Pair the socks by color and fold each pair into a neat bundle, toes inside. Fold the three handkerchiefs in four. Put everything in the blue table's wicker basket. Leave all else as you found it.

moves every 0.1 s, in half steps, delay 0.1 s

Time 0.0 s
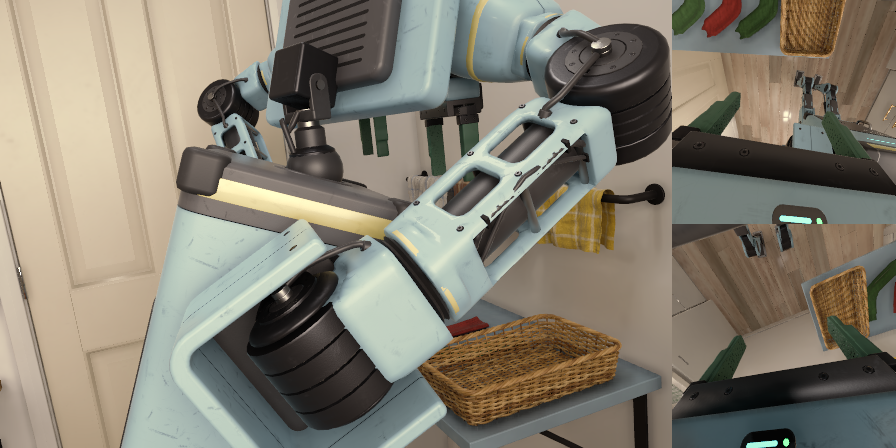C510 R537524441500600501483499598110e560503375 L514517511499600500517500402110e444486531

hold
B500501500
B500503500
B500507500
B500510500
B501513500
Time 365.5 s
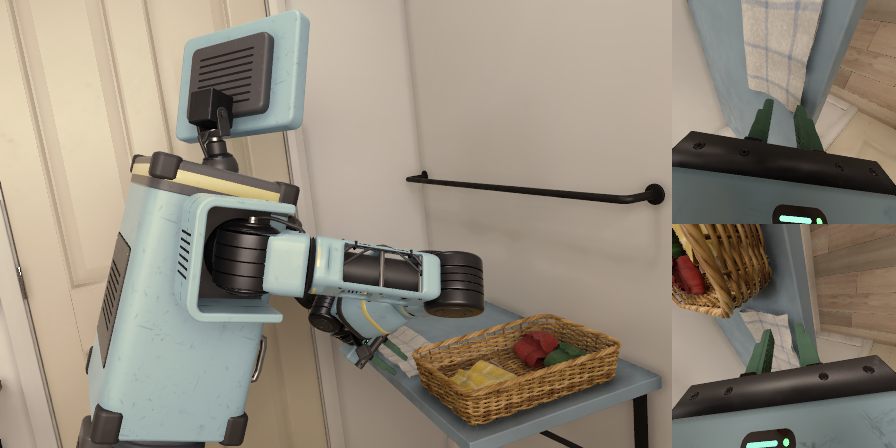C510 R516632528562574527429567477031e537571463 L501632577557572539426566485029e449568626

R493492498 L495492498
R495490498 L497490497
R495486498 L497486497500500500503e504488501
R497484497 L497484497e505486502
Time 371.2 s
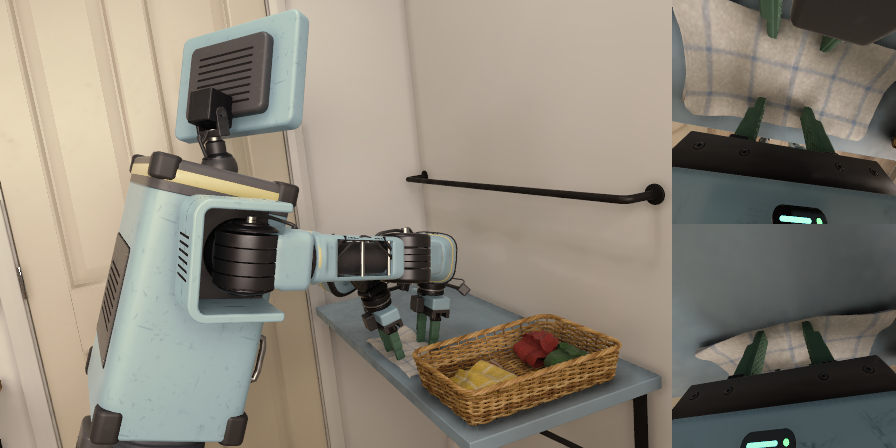C510 R537639565482598493535500406047e522566498 L516639557520598507535499406048e454588611

L499510503
R499510498
R500508500
hold
L499508503
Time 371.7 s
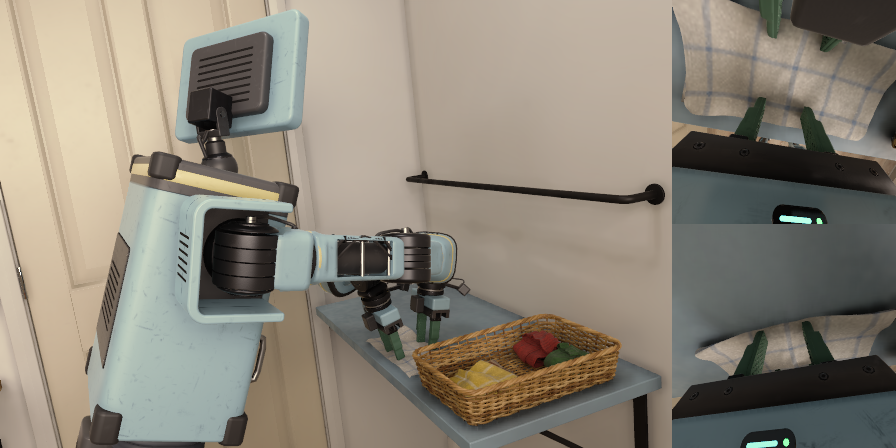C510 R537639565482598493535500406047e522566498 L515639557520598507535499406048e454588611

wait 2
R499506498500500500494 L499508503501500502494
hold
R500508500
L501510502
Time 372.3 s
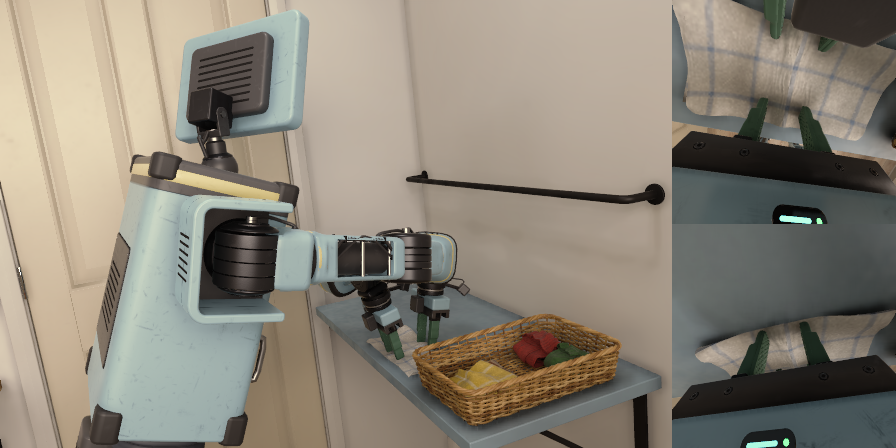C510 R537639565482598493535500406042e523566498 L515639557519598507535499406042e454588611

R500508500500500500496 L501510502500500500496
hold
hold
L499508503
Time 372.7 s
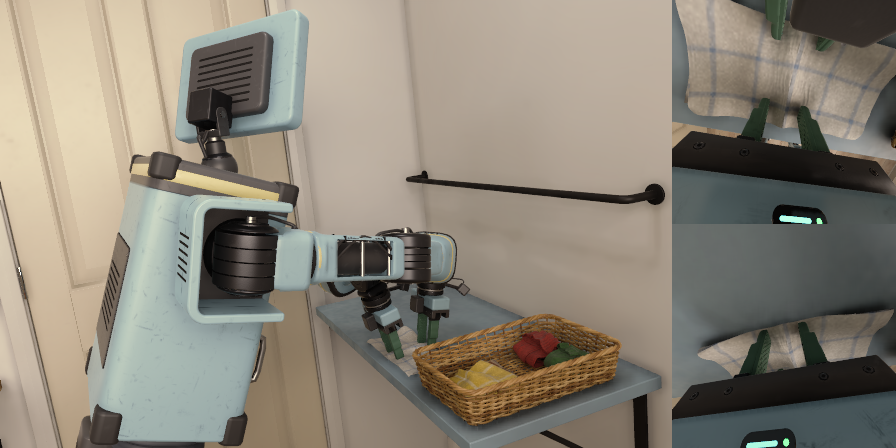C510 R537639565483598493535500406038e523566498 L516639557520598507535499406039e454588611

R500508500501500502495 L499508503501500502495
hold
L501510502
hold
R500508500500500500496 L499510503500500500495
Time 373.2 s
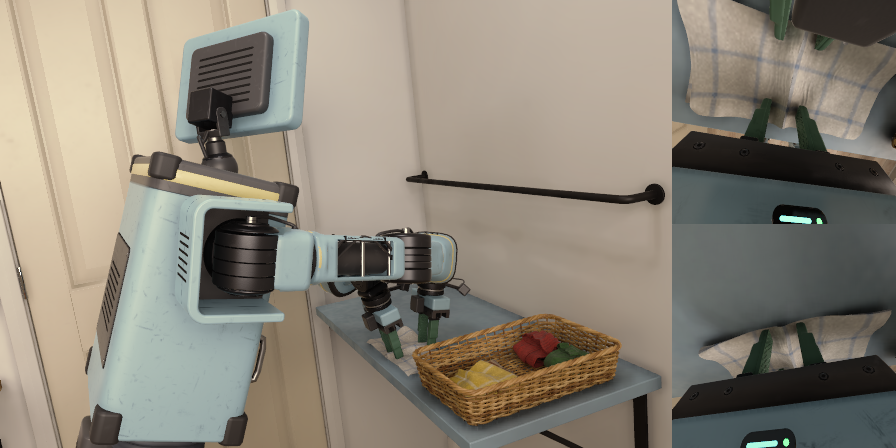C510 R537639565482598493535500406034e523566498 L515639557519598507535499406034e454588611

hold
hold
hold
R500508500501500502495 L499508503501500502495
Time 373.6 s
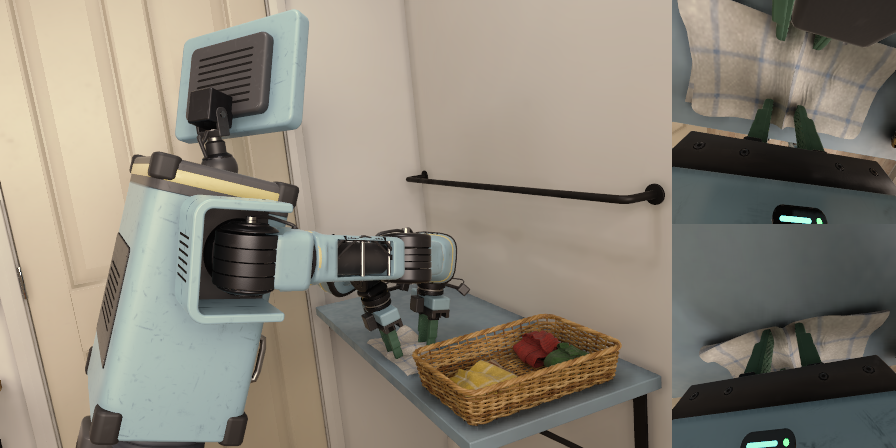C510 R537639565483598493535500406030e523566498 L515639557520598506535499406029e454588611

hold
L501510502
hold
R498510501500500500495 L501508502500498500496
hold
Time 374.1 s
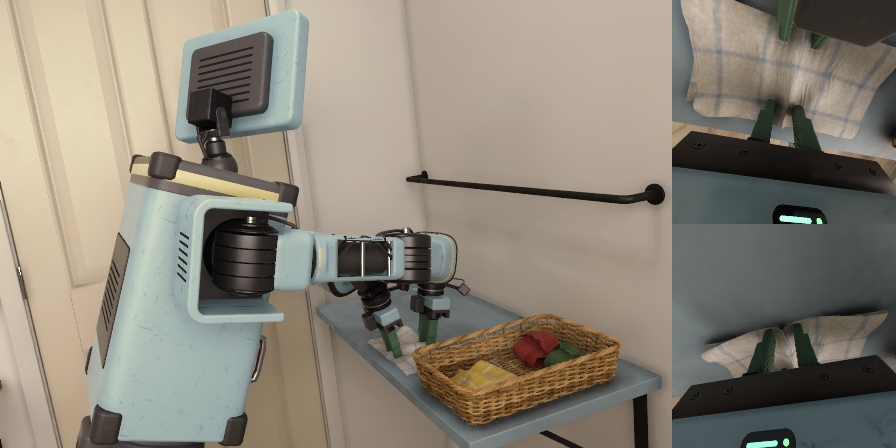C510 R537639565482598493535500406021e523566498 L515639557519598507535499406021e454588611

R500508500 L501510502
hold
R500508500499500503496 L501510502501500502495
hold
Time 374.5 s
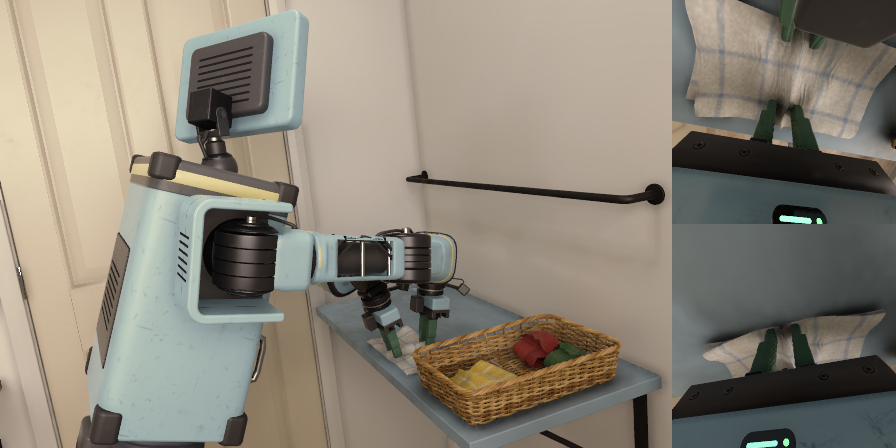C510 R537639565482598493535500406017e522566498 L516639557519598507535499406017e454588611

R500510500 L499508503
R500510500500500500500
R500510500500500500495 L501510502500500500495
R500508500
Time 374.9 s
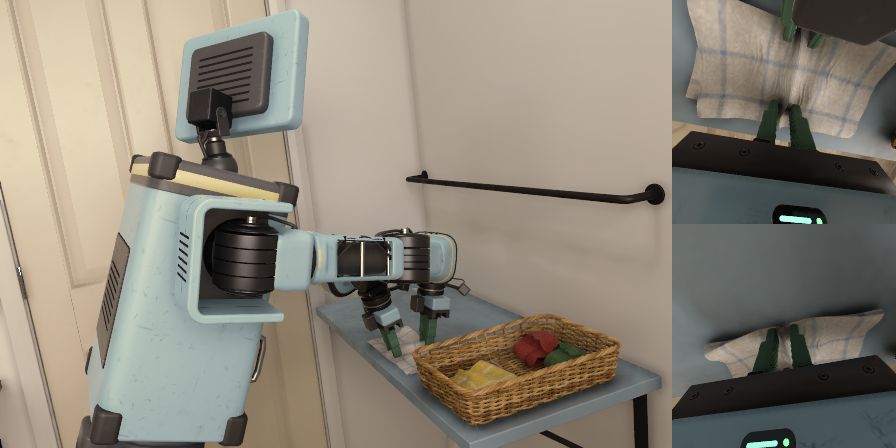C510 R537639565482598493535500406012e522566498 L516639557520598507535499406013e454588611

hold
hold
R499508498500500500497 L499510503501500502496
R499508498500500500497
hold
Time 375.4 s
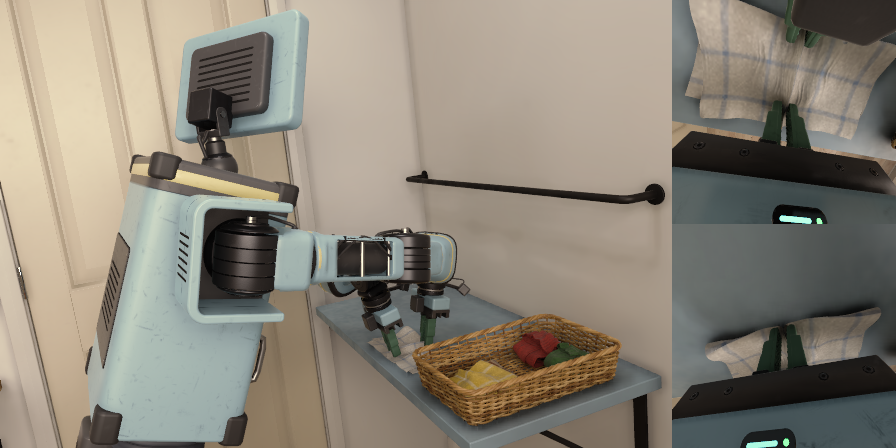C510 R537639565482598493535500406009e523566498 L515639557519598507535499406008e454588611

hold
R500510500501500502497 L501508502500500500497
hold
R500508500498500501503 L499510503500500500505
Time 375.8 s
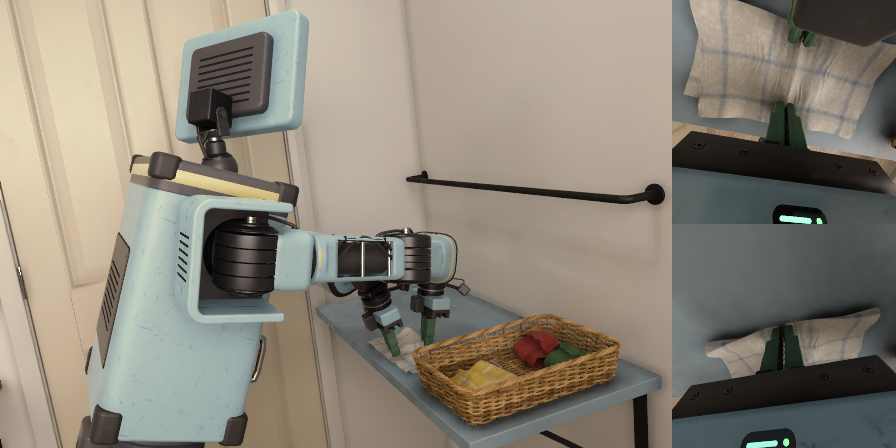C510 R537639565482598494535500406004e523566498 L515639557520598507535499406002e454588611

hold
R500508500500500500495 L499510503501500502495
hold
hold
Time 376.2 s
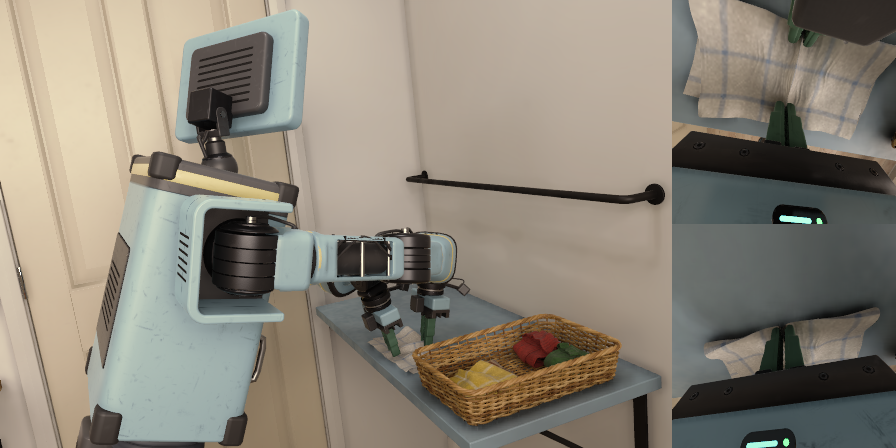C510 R537639565482598493535500406002e523566498 L515639557520598507535499406002e454588611

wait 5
R498502501 L501504502
R498496501 L501496502
R500486500 L501486502
R500478500 L500478500
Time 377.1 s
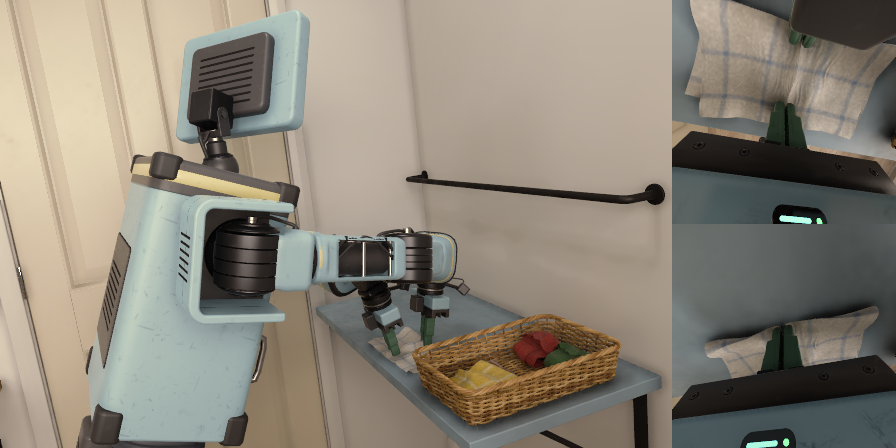C510 R537638565482598493535500406002e523565497 L516638557519598507535500406002e454588611

R499476498 L498476501
R500476500 L500476500
R500476500 L500476500500498500500
R500478500 L500476500
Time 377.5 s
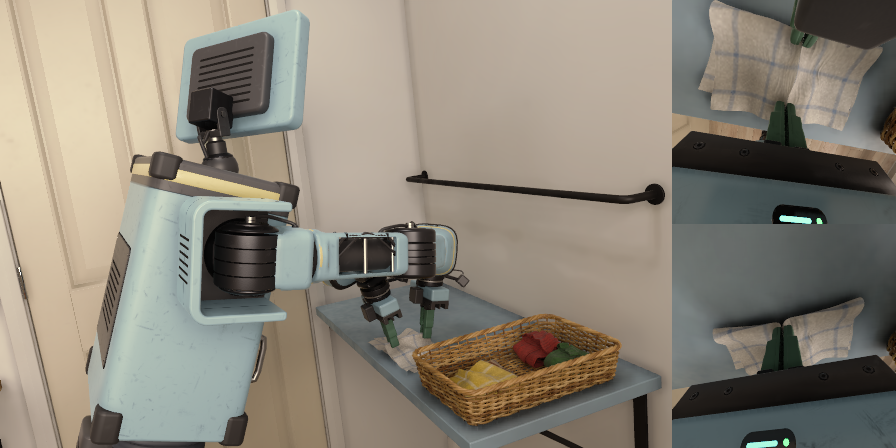C510 R537632565482598493535500406002e525562496 L515632557519598507536500407002e455586612

R500478500 L500478500
R500480500 L500482500
R500486500 L499486498
R500490500 L500490500
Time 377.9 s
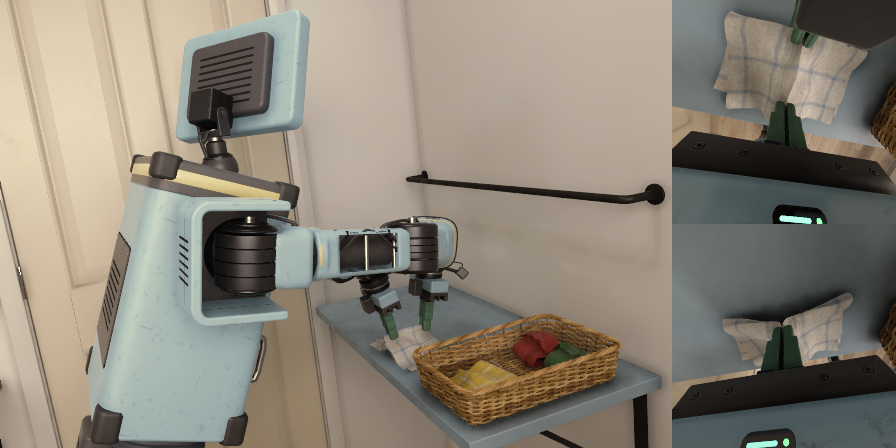C510 R537628565482598493535500406002e526560495 L515628557519598507536500407002e456584612

hold
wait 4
R498502501
hold
R500502500
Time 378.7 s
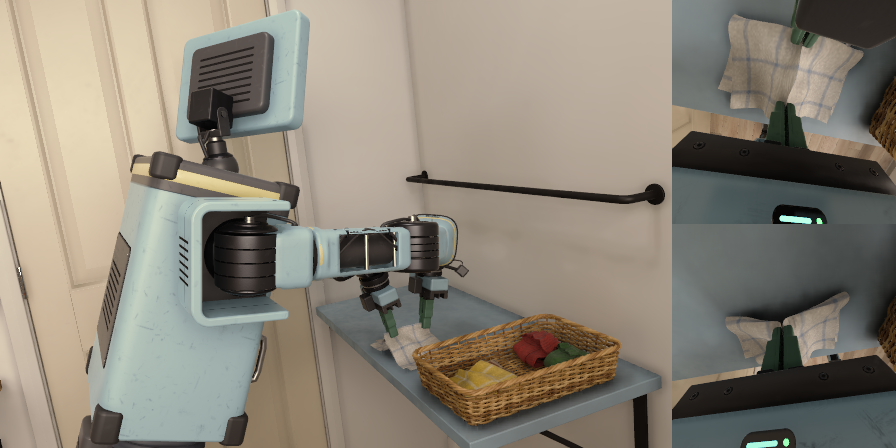C510 R537628565482598493535500406002e526560495 L515627557519598507536500407002e456584612

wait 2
L500502500500500500526
L501502502500500500537
L501506504
L503508503500500500520
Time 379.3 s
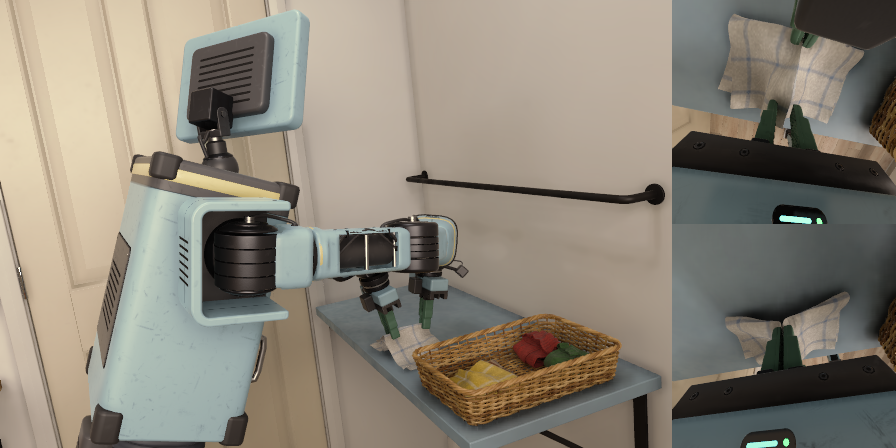C510 R537628565482598493535500406002e526560495 L516628557519598507536500407033e456584612

L501508502
L501508502
L501508502
L500510500
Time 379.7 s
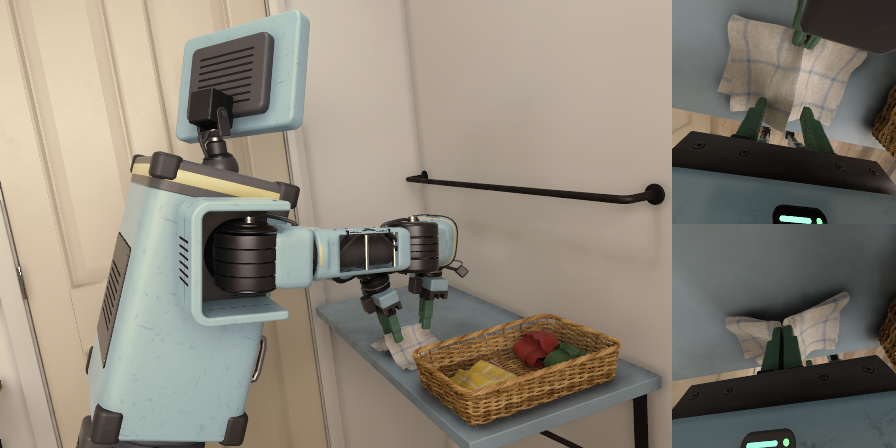C510 R537628565482598493535500406002e526560495 L516630558519598507536500407046e455585612

L500510500
L500508500500500500503
L500508500
L500508500
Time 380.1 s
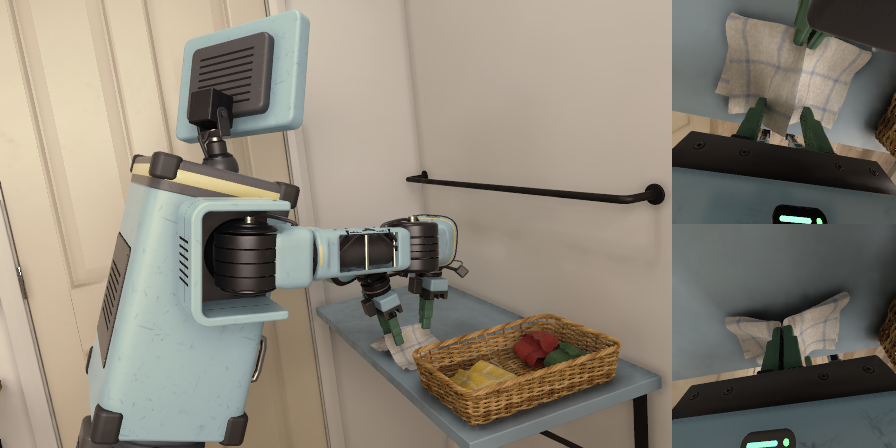C510 R537628565482598493535500406002e526560495 L516631558519598507536500407049e455586612

L500508500
L500508500
hold
L500504500
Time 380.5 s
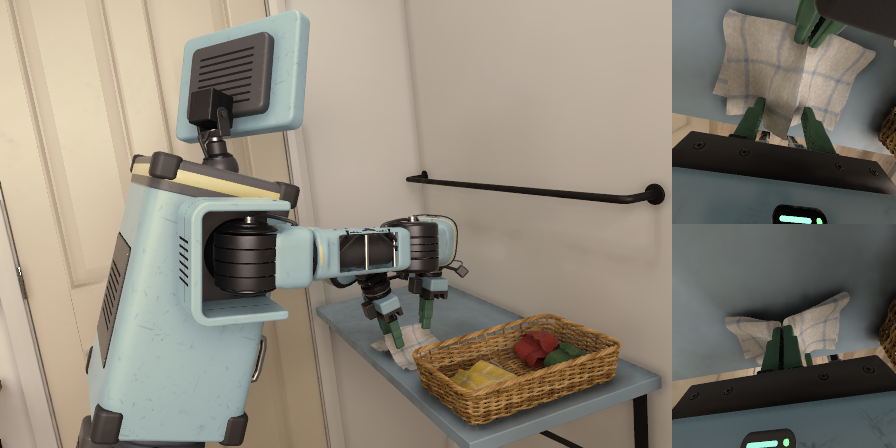C510 R537628565482598493535500406002e526560495 L516633558519598507536500407049e455586612

hold
hold
hold
R500496500 L501498502
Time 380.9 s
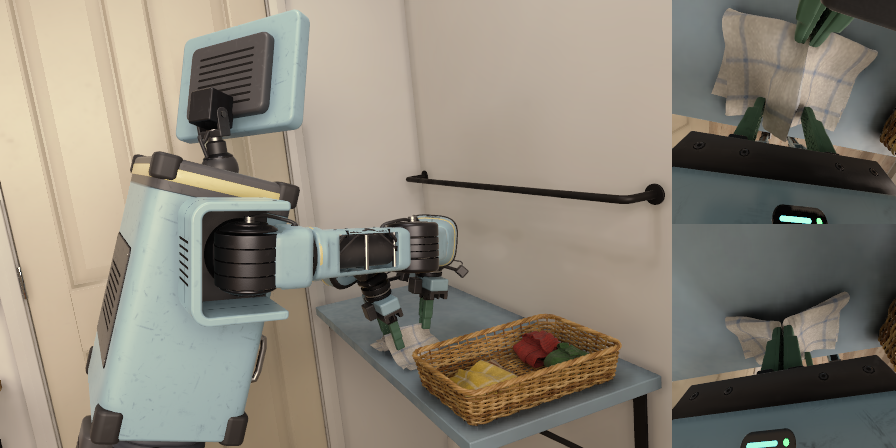C510 R537628565482598493535500406002e526560495 L516633558519598507536500407049e455587612

R500492500 L501494502
R500488500 L500492500
R500484500 L500492500500500500497
R501482502 L500490500500500500496
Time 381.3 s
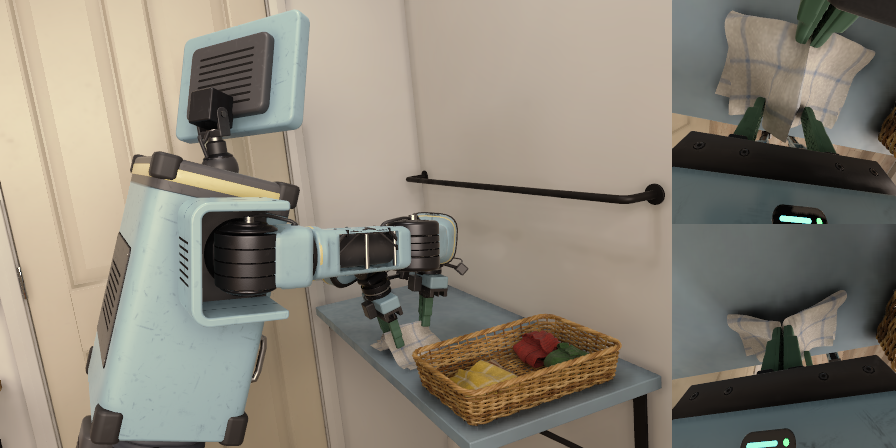C510 R537625565482598493535500406002e527559495 L516632558519598507536500407046e455586612

R499484503 L500490500
R498486501 L500492500500500500503
R500486500 L500494500e503490503
R500488500 L500494500
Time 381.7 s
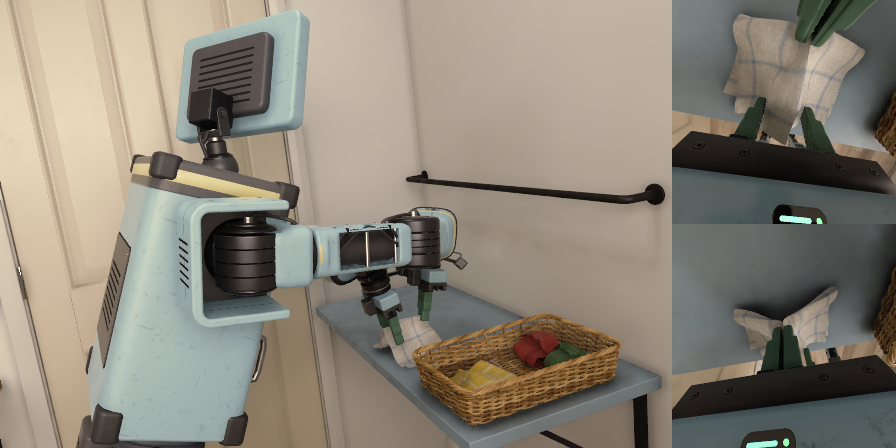C510 R536622565482598493535500406002e527557495 L516630558519598507536500407048e455585612

R500492500 L500496500
hold
hold
hold
L500500500500500500492
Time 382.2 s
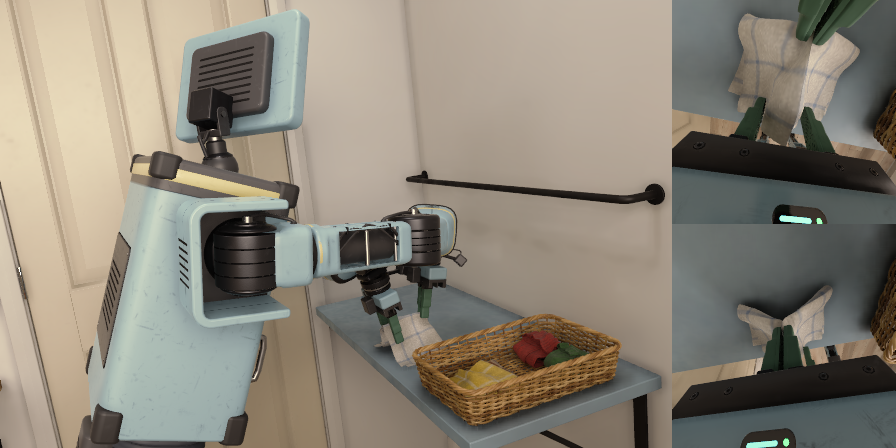C510 R536621565482598493535500406002e527557495 L516630558519598507536500407048e456584612

hold
hold
hold
L500500500500500500490
L500500500500500500490
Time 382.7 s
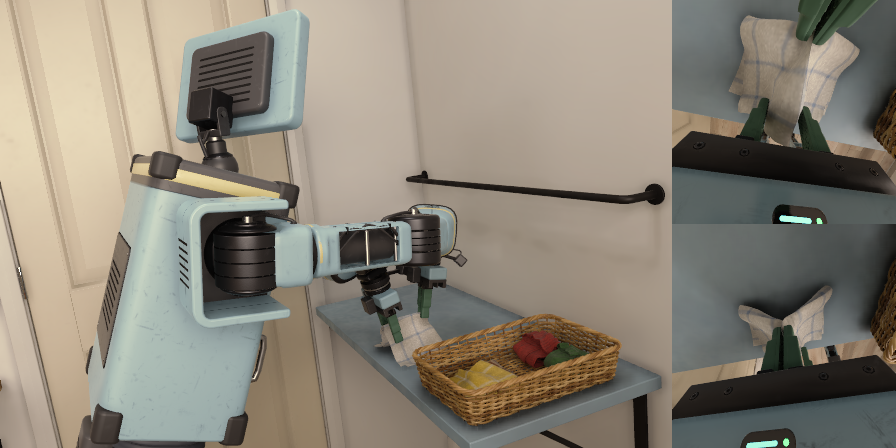C510 R536621565482598493535500406002e527557495 L516630558519598507536500407033e456584612

hold
hold
L500502500500500500490
L500502500500500500490
L500500500500500500497
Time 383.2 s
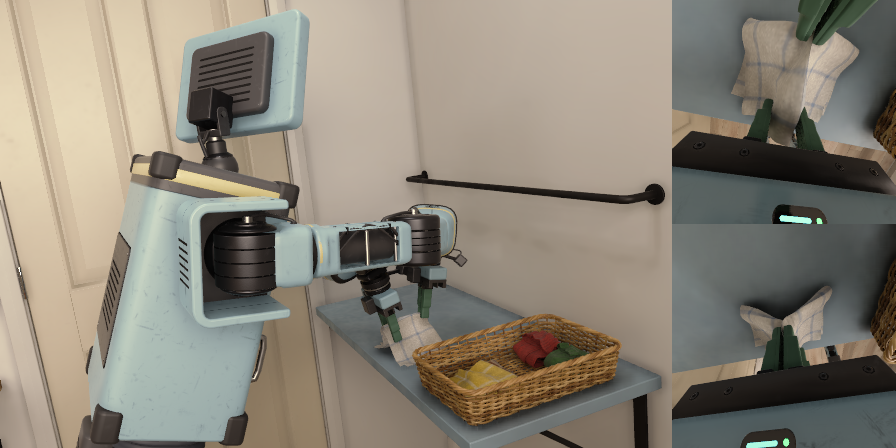C510 R536621565482598493535500406002e527557495 L516630558519598507536500407020e455584612

L500500500500500500504
L500500500500500500490
L500500500500500500490
hold
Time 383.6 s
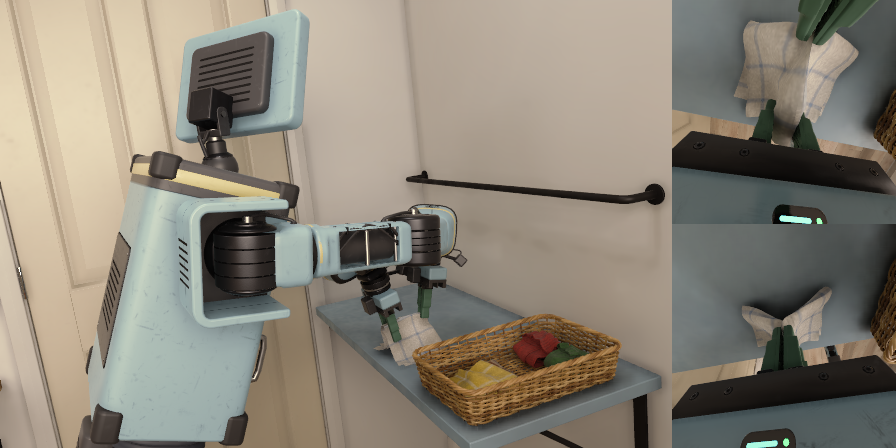C510 R536621565482598493535500406002e527557495 L516630558519598507536500407014e455584612

hold
L502500499500500500493
L502502499500500500493
hold
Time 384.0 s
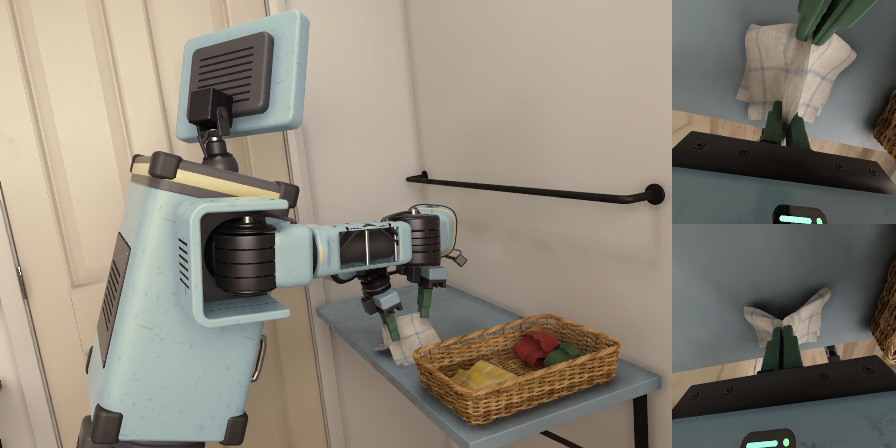C510 R536621565482598493535500406002e527557495 L516630558519598507536500407005e456584612

L498500501500500500504
L500500500500500500495
hold
hold
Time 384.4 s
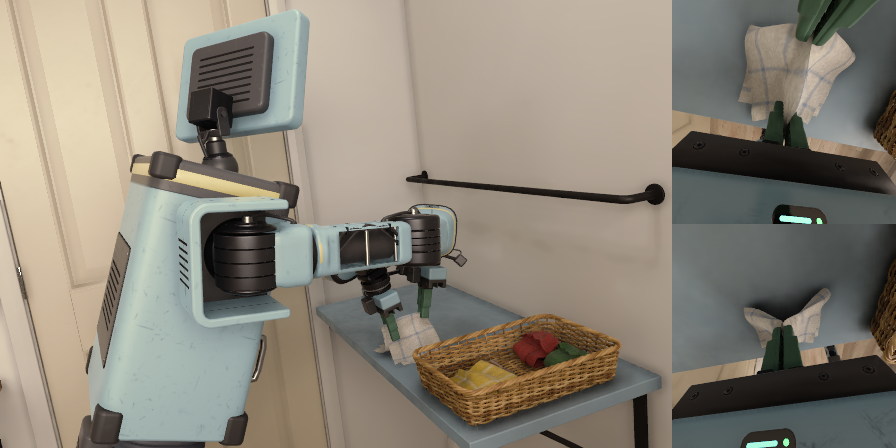C510 R536621565482598493535500406002e527557495 L516630558519598507536500407003e456584612

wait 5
R501494502503498501500 L501492502502500499500
R501488502 L499482503504500501500
R503482501505498502500 L500474500505498502500
R502480499508500504500e514486485 L500470500508498504500
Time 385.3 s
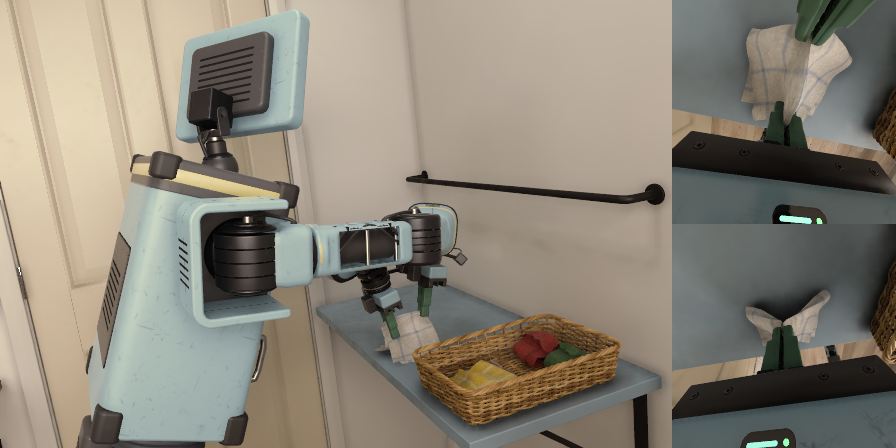C510 R536619565482598494536502407002e528556494 L516627559519598509536502407003e457583612

R502478499508500504500 L500468500508498504500
R502476499507498502500 L502468499507498502500
R500476500511498502500 L500470500510498503500e523472492
R500476500515498506500 L500472500515498506500e530462490
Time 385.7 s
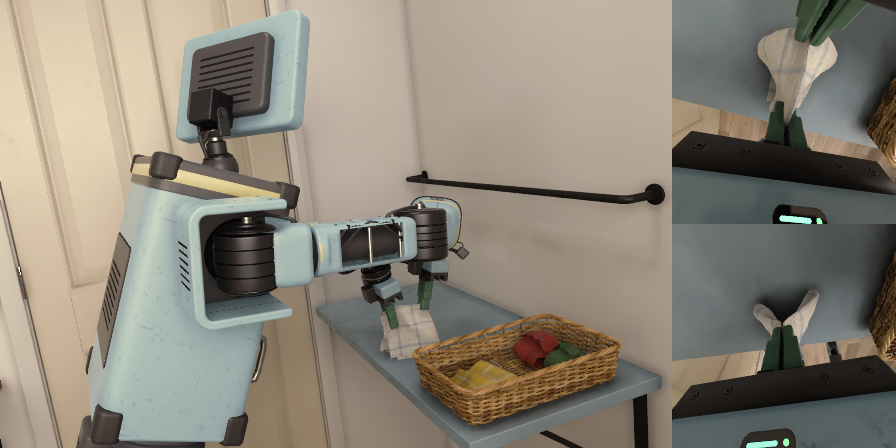C510 R537614565480598500537508408002e531553489 L516621559517597515537508408003e461578610

R503476497517498507500 L499472498517498507500e535454486
R503478497520500508500 L501474497519498506500e535452484
R501478496517500507500 L501476497519500506500e531456481
R501480496515498506500 L499480498517500507500e527464480
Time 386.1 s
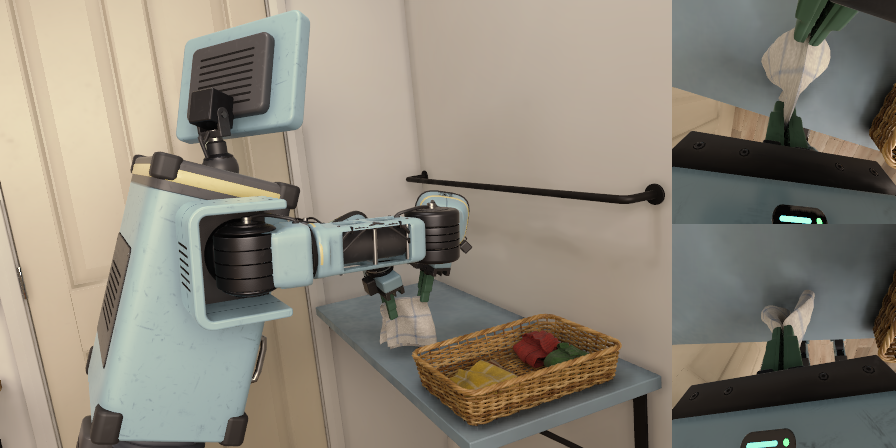C510 R537609565475596513537522410002e535553481 L516615558512595528538522410003e469569607

R501484496512498504500 L499484498512498504500e520470485
R503490497510500503500 L502488499508498504500e513476489
R502494499505500502500 L502494499505500502500e506486494
R500500500 Le503496497
